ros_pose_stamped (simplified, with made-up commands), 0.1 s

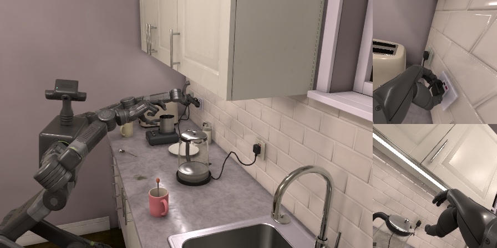R 502 -223 356, 82 26 -51, 48 16 86, 60, tips 15 9 124, 24 84 126, 6 84 125, -10 40 66, -22 39 60. L 733 541 188, 79 24 -56, 26 -96 -4, 30, tips 15 -24 124, 23 -69 125, 5 -68 126, -10 -42 56, -22 -41 51. Base. Camera 535 -1590 800, 6 94 -33, 100 -6 0
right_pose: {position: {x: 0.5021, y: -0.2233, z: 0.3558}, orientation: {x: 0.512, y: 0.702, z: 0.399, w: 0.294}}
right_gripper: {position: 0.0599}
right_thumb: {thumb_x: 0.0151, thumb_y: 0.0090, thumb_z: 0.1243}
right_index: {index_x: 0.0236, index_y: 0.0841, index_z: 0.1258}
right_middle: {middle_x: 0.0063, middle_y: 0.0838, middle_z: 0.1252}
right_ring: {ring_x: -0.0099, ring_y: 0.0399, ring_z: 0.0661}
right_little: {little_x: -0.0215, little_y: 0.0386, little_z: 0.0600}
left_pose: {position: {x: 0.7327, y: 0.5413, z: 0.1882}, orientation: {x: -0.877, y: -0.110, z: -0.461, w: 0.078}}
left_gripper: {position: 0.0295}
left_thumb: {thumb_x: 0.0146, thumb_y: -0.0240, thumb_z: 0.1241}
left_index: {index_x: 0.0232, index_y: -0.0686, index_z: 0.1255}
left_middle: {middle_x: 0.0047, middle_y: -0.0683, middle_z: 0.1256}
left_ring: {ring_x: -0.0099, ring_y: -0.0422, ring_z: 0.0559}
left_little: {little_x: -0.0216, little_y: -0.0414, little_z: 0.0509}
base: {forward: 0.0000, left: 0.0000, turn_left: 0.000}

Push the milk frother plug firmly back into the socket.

right_pose: {position: {x: 0.5015, y: -0.2238, z: 0.3558}, orientation: {x: 0.512, y: 0.702, z: 0.399, w: 0.294}}
right_gripper: {position: 0.0605}
right_thumb: {thumb_x: 0.0149, thumb_y: 0.0090, thumb_z: 0.1243}
right_index: {index_x: 0.0235, index_y: 0.0849, index_z: 0.1257}
right_middle: {middle_x: 0.0062, middle_y: 0.0840, middle_z: 0.1252}
right_ring: {ring_x: -0.0100, ring_y: 0.0402, ring_z: 0.0658}
right_little: {little_x: -0.0213, little_y: 0.0386, little_z: 0.0600}
left_pose: {position: {x: 0.7427, y: 0.5436, z: 0.1895}, orientation: {x: -0.877, y: -0.105, z: -0.462, w: 0.077}}
left_gripper: {position: 0.0147}
left_thumb: {thumb_x: 0.0192, thumb_y: -0.0615, thumb_z: 0.1091}
left_index: {index_x: 0.0214, index_y: -0.0486, index_z: 0.1192}
left_middle: {middle_x: 0.0050, middle_y: -0.0489, middle_z: 0.1175}
left_ring: {ring_x: -0.0102, ring_y: -0.0421, ring_z: 0.0561}
left_little: {little_x: -0.0212, little_y: -0.0414, little_z: 0.0508}
